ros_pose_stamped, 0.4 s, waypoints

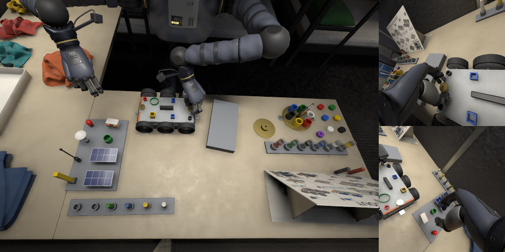R 481 -291 243, 0 0 -100, 91 42 0, 25, tips 15 27 124, 24 67 125, 6 67 125, -10 40 66, -21 39 59. L 448 42 80, 0 -1 -100, -78 -62 0, 31, tips 15 -24 125, 24 -70 125, 6 -70 125, -10 -40 64, -22 -39 58. Base. Camera 883 -7 744, -46 6 -89, 1 100 6
right_pose: {position: {x: 0.4810, y: -0.2909, z: 0.2430}, orientation: {x: -0.538, y: -0.843, z: -0.001, w: 0.003}}
right_gripper: {position: 0.0253}
right_thumb: {thumb_x: 0.0148, thumb_y: 0.0270, thumb_z: 0.1239}
right_index: {index_x: 0.0237, index_y: 0.0673, index_z: 0.1250}
right_middle: {middle_x: 0.0063, middle_y: 0.0672, middle_z: 0.1251}
right_ring: {ring_x: -0.0097, ring_y: 0.0398, ring_z: 0.0660}
right_little: {little_x: -0.0214, little_y: 0.0388, little_z: 0.0594}
left_pose: {position: {x: 0.4484, y: 0.0421, z: 0.0799}, orientation: {x: 0.900, y: -0.436, z: 0.005, w: 0.005}}
left_gripper: {position: 0.0314}
left_thumb: {thumb_x: 0.0149, thumb_y: -0.0237, thumb_z: 0.1245}
left_index: {index_x: 0.0238, index_y: -0.0699, index_z: 0.1253}
left_middle: {middle_x: 0.0061, middle_y: -0.0701, middle_z: 0.1254}
left_ring: {ring_x: -0.0096, ring_y: -0.0402, ring_z: 0.0644}
left_little: {little_x: -0.0216, little_y: -0.0395, little_z: 0.0583}
base: {forward: 0.0000, left: 0.0000, turn_left: 0.000}

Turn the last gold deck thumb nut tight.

right_pose: {position: {x: 0.4813, y: -0.2909, z: 0.2431}, orientation: {x: -0.538, y: -0.843, z: -0.001, w: 0.003}}
right_gripper: {position: 0.0250}
right_thumb: {thumb_x: 0.0149, thumb_y: 0.0273, thumb_z: 0.1239}
right_index: {index_x: 0.0237, index_y: 0.0669, index_z: 0.1250}
right_middle: {middle_x: 0.0062, middle_y: 0.0673, middle_z: 0.1251}
right_ring: {ring_x: -0.0097, ring_y: 0.0399, ring_z: 0.0661}
right_little: {little_x: -0.0210, little_y: 0.0392, little_z: 0.0595}
left_pose: {position: {x: 0.4471, y: 0.0420, z: 0.0786}, orientation: {x: 0.979, y: -0.205, z: 0.000, w: -0.002}}
left_gripper: {position: 0.0182}
left_thumb: {thumb_x: 0.0150, thumb_y: -0.0318, thumb_z: 0.1235}
left_index: {index_x: 0.0238, index_y: -0.0642, index_z: 0.1244}
left_middle: {middle_x: 0.0060, middle_y: -0.0636, middle_z: 0.1252}
left_ring: {ring_x: -0.0096, ring_y: -0.0402, ring_z: 0.0661}
left_little: {little_x: -0.0211, little_y: -0.0387, little_z: 0.0587}
